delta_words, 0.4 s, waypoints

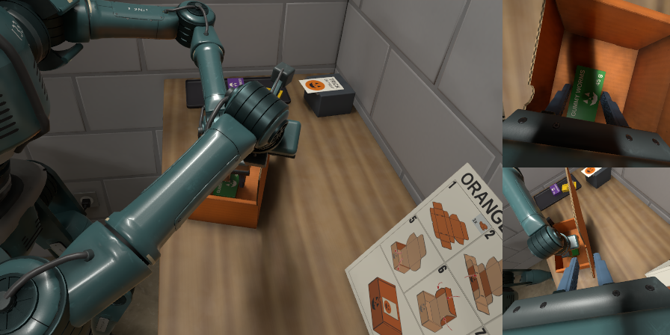R 35 415 534, 9 74 66, 98 4 -17, 28. L -30 636 689, 5 94 33, 99 0 -15, 56. Base. Camera 660, 3 65 76, 100 -4 0

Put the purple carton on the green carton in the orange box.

R right 0 L up 12 open 11 B500500500
